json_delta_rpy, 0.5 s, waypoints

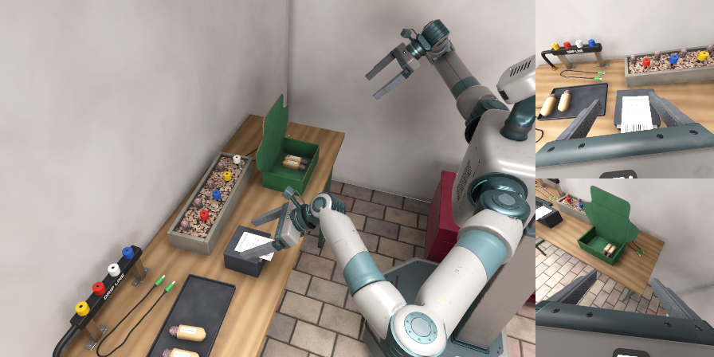R 467 -289 1106, 63 21 -74, 37 -93 5, 128. L 677 410 936, 77 11 -62, 13 -99 0, 112. Base. Camera 383 1037 1769, 27 -70 -66, -94 -35 -1

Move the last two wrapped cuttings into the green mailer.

{"right": {"position": {"x": 0.2, "y": 0.1, "z": -0.2}}, "left": {"position": {"x": -5.2, "y": 216.6, "z": -2.2}, "rotation": {"roll": 0.0, "pitch": -1.1, "yaw": 4.2}}}
